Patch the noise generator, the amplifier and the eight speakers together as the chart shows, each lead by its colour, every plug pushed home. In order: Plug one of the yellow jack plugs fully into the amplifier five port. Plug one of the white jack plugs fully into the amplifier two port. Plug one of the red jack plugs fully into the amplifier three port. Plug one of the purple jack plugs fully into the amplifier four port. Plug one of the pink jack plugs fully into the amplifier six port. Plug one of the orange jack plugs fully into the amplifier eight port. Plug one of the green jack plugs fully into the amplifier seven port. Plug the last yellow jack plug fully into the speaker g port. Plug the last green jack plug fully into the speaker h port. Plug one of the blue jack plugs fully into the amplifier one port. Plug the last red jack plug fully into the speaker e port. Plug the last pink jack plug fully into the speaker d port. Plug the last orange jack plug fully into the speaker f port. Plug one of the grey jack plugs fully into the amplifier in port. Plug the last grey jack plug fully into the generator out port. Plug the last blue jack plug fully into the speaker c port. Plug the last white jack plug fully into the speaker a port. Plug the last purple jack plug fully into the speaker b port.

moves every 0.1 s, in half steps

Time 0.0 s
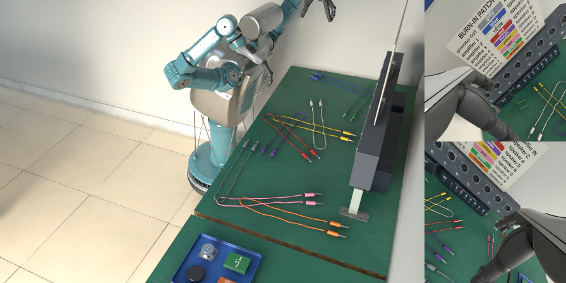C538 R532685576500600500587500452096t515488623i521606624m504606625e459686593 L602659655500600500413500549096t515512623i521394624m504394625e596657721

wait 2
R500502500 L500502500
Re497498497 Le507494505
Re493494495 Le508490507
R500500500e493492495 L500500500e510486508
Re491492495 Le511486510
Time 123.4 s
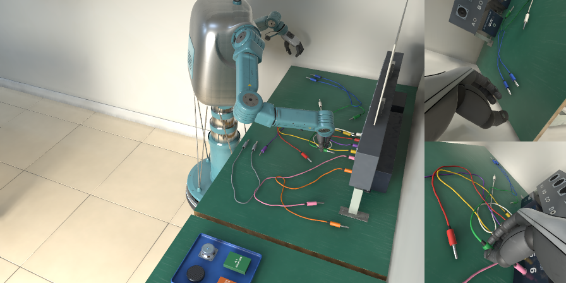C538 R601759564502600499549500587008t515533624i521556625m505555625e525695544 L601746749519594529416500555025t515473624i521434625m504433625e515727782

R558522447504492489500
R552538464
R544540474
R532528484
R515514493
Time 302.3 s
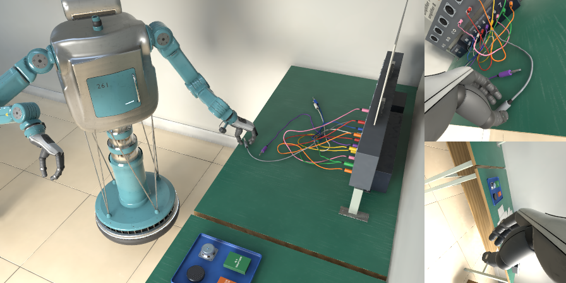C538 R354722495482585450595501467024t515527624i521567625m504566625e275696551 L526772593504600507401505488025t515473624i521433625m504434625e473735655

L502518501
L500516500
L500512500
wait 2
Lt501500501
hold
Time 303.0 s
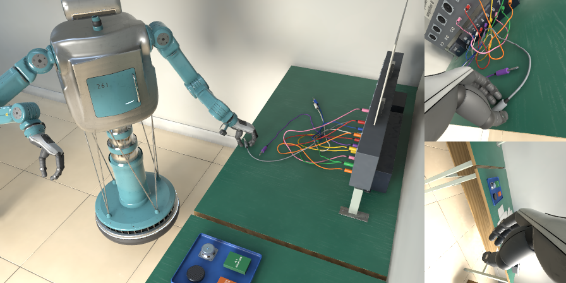C538 R354722495482585450595501467024t515527624i521567625m504566625e275696551 L526775593504600507401505487025t515473624i521433625m504434625e472735654

Lt501496500i500504500m500504500
Lt501495500
Li500504500m500504500
Lt501495500i500504500m500504500
Lt501494500i500504500m500504500
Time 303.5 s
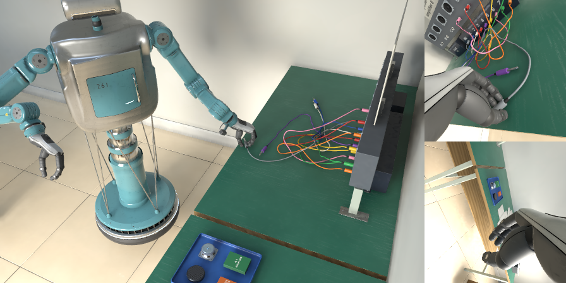C538 R354722495482585450595501467024t515527624i521567625m504566625e275696551 L526775592504600507401504487017t515471625i521439625m504439625e472735654

Lt501494499i500504500m500504500
Lt500493499i500505500m500504500
Lt500493499i500505500m500504500
Lt500499500i500499500m500505500
Lt501493498i500504498m500501499
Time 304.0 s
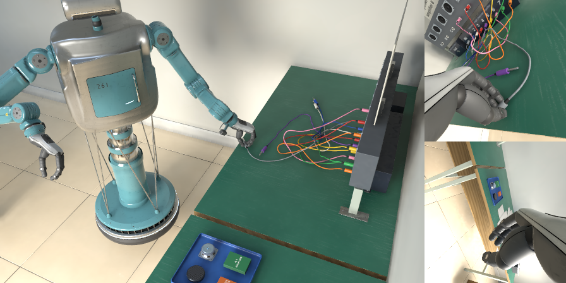C538 R354722495482585450595501467024t515527624i521567625m504566625e275696551 L526775592504600507401505487011t515468625i521442626m504444626e472735654

Lt502486496i499508497m500503498
Lt502480493i499512495m500504497
L499494502i499511496
L501476503t502481493i499512495m500506497
L509454503i499512496
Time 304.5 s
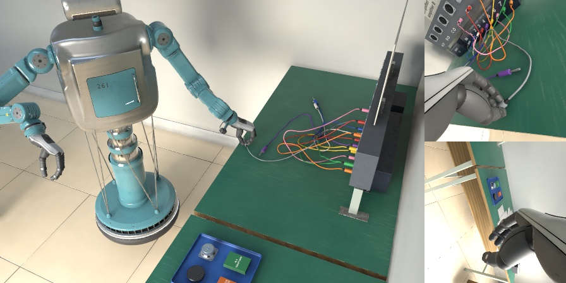C538 R354722495482585450595501467024t515527624i521567625m504566625e275696551 L526772593504600507401505487008t514466624i521443625m504443625e473735654

L522442508
L530434517500508500500
L527430531500526500500e535470549
L509436540500542500500
L487454540500554500500
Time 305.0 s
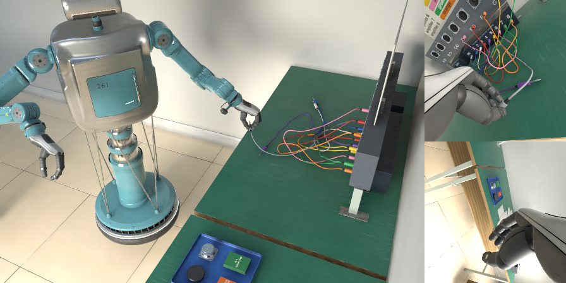C538 R354722495482585450595501467024t515527624i521567625m504566625e275696551 L531755600505600506401505509008t515466624i521443626m504443625e479729663

L471468538500560500500
L465472538500564500500
L466472539500562500500
L469474538500558500500
L474478531500548500500
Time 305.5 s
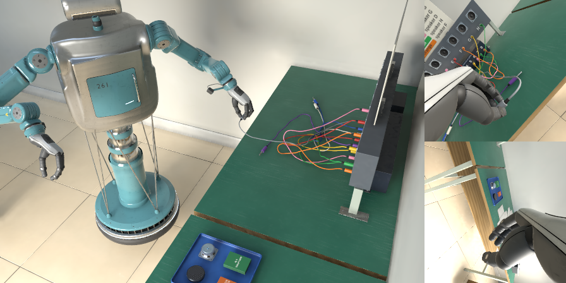C538 R354722495482585450595501467024t515527624i521567625m504566625e275696551 L522748609508600502420505559008t515466624i521443626m504443625e476719688

L481484523500536500500
L489490513499522502500
hold
hold
L500500500
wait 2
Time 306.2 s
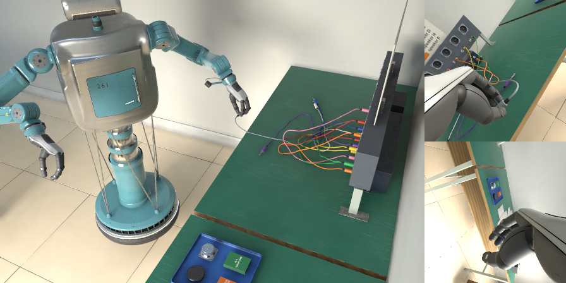C538 R354722495482585450595501467024t515527624i521567625m504566625e275696551 L520746612508600501428505570008t515465624i521443626m504443625e474715695

B500502500
B501507500
B501515501
B502523502
Lt501483494 B502531502
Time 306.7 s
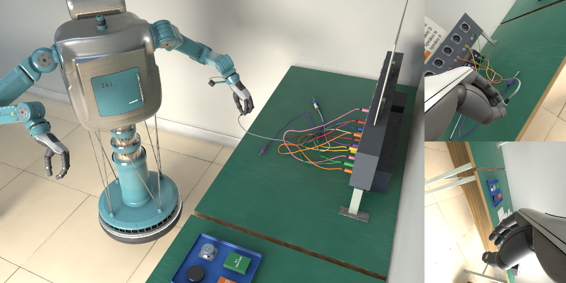C538 R360722497482585450595501468024t515527624i521567625m504566625e281696553 L526746614508600501428505569008t515465624i521443626m504443625e479715697

B503538503
B504545503
B504551503
B504557504
B504561504
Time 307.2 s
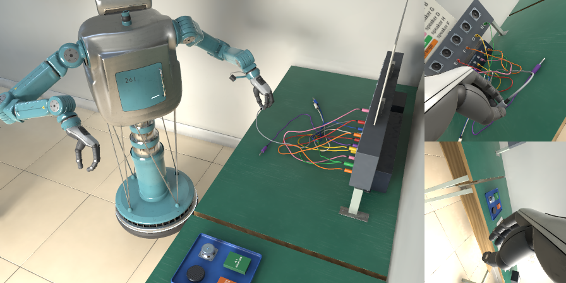C538 R386722505483585450595501469024t515527624i521567625m504566625e305696560 L550746625508600501427505569008t514466624i520443626m504443625e502715707

B505564504
B505567505
B505569505
B505570505
B506570505
